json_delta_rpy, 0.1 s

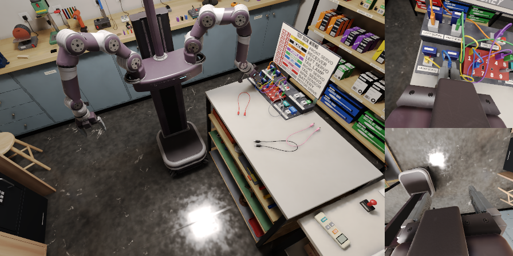R 238 -499 121, 0 0 -100, 0 -100 0, 94. L 185 590 73, 1 68 -73, 100 0 0, 8. Base. Camera 1115 -183 978, -61 17 -78, 36 93 -8

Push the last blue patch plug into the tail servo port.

{"left": {"position": {"x": 0.4, "y": 1.0, "z": -3.3}, "grip": 0.00}}
